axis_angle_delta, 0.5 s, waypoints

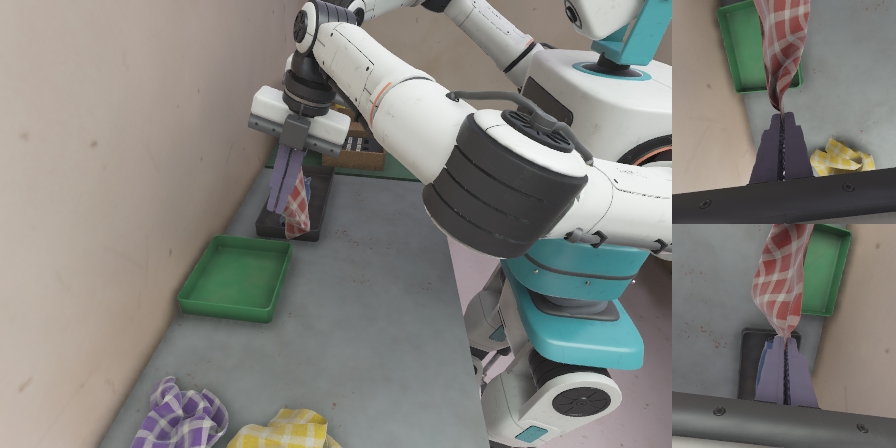R 548 -81 296, 27 0 -96, 96 1 27, 3. L 546 128 296, 28 0 -96, -96 0 -28, 3. Base. Camera 409 623 624, 7 -81 -58, -99 -11 4

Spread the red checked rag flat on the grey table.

right position: -2.1 -0.1 -4.3; rotation: 0.52 -0.77 0.37 0.2; gripper: 0.0
left position: -2.1 0.0 -4.2; rotation: 0.11 -0.81 0.58 0.1; gripper: 0.0
base: 0.0 0.0 0.0
